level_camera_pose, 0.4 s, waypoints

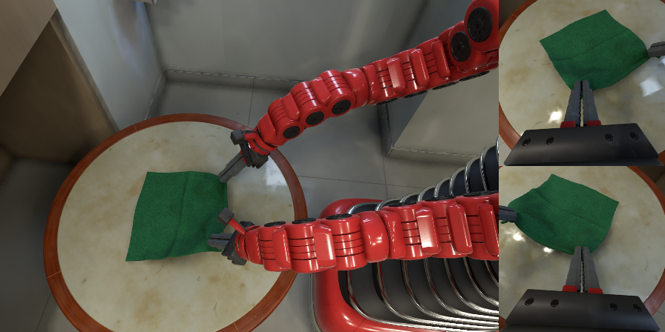R -58 778 440, -61 77 -19, -30 0 95, 3. L -76 778 270, -57 77 31, 47 -1 88, 3. Camera 1264, 1 86 52, 100 -1 0
R485694360439577481470500595003 L481695317443577531547499588003

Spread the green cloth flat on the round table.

R494703358440578481469500595005 L490703317444578530547500588004
